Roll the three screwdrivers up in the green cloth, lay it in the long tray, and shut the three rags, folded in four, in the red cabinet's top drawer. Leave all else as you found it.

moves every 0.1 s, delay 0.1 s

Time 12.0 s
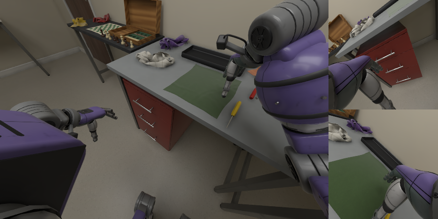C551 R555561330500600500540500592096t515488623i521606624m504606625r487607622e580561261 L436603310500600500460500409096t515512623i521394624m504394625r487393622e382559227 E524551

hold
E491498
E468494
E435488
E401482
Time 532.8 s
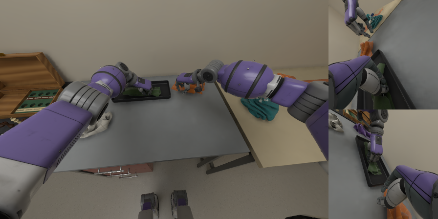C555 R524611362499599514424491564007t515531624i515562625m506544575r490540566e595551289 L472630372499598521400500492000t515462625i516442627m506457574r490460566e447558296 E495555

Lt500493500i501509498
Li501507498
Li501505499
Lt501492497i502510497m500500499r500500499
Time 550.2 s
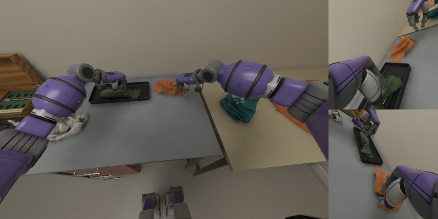C555 R524612362499599514424491564007t515531624i515562625m506544575r490540566e593551289 L443609363508599511443514419000t521456581i518454624m506456574r490460566e403572268 E495555

B501476500
B500481500
B500486500
B500492500
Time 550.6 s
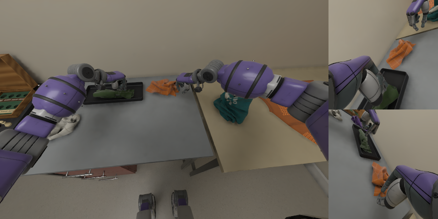C555 R524612362499599514424491564007t515531624i515562625m506544575r490540566e594551289 L443609363508599511443514419000t521456581i518454624m506456574r490460566e404572268 E495555

hold
hold
hold
hold
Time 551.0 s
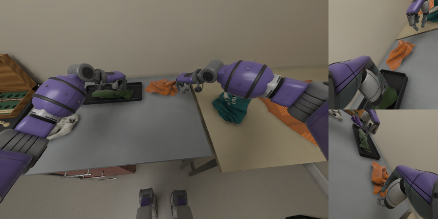C555 R524612362499599514424491564007t515531624i515562625m506544575r490540566e595551289 L444609363508599511443514419000t521456581i518454624m506456574r490460566e406572268 E495555

hold
Lt500500501i499497501
Lt499500511i499486504m500500508
Lt497513534i498467505m499490530
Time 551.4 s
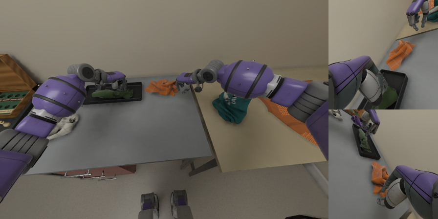C555 R524612362499599514424491564007t515531624i515562625m506544575r490540566e595551289 L444609363508599511443514419000t521456582i517452625m506456575r490460566e405572268 E495555

Lt495540542i503455502m499463546
Lt495551528i506462498m501441538
Lt497540508i506475496m501449518
Lt499521498i504485496m501476502
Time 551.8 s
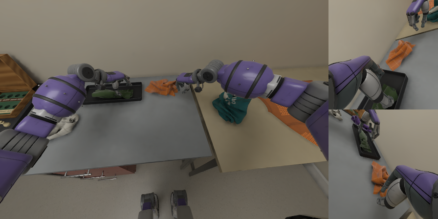C555 R524612362499599514424491564007t515531624i515562625m506544575r490540566e595551289 L444609363508599511443514419075t516499625i521406627m505410625r490460566e405572268 E495555

Lm500491499
hold
Li501497499
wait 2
L503500503500497500500t500494501i500502500m500503500
